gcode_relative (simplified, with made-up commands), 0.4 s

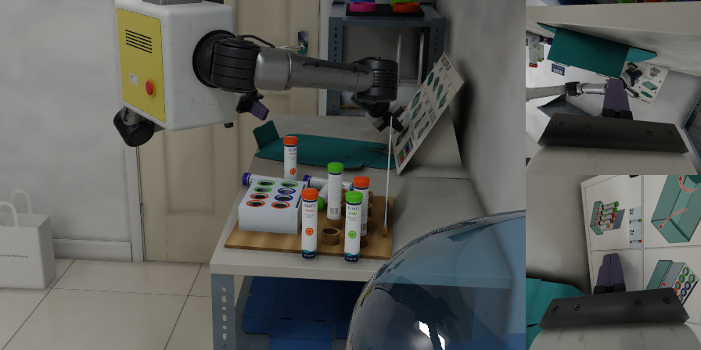R 718 -10 925, 76 7 -65, 62 -37 69, 0. L 422 280 939, 29 -86 -41, 93 35 -7, 0. Base. Camera -743 -1606 1528, 49 80 -34, 85 -53 0

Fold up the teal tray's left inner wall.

T1 G91 G1 X11.0 Y13.8 Z-0.2 A0.0 B0.0 C0.0 S5.0
T2 G91 G1 X50.9 Y-18.5 Z3.9 A-6.7 B-3.2 C-13.5 S0.0
